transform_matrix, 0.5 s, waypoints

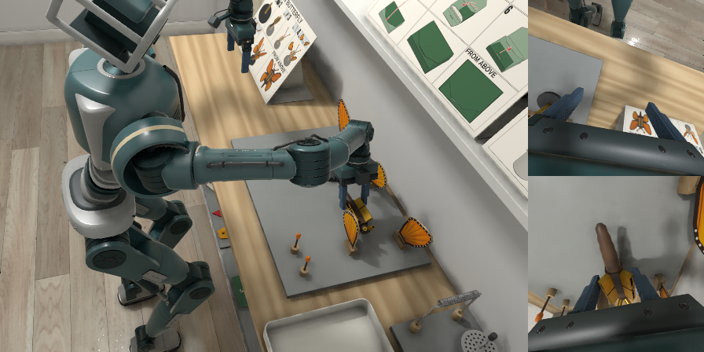R 563 -287 79, -3 -37 -93, 100 -8 0, 54. L 380 182 280, 0 0 -100, 0 100 0, 110. Base. Camera -55 -879 1003, 33 60 -73, 92 -38 10
right matrix: 0.070 0.997 -0.031 0.563 0.925 -0.077 -0.373 -0.287 -0.374 -0.003 -0.927 0.079; gripper: 0.054
left matrix: -1.000 -0.001 0.004 0.380 -0.001 1.000 0.000 0.182 -0.004 0.000 -1.000 0.280; gripper: 0.110
base: 0.000 0.000 0.000

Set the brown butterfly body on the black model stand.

right matrix: -0.436 0.893 0.117 0.569 0.852 0.451 -0.265 -0.231 -0.290 -0.016 -0.957 0.112; gripper: 0.045
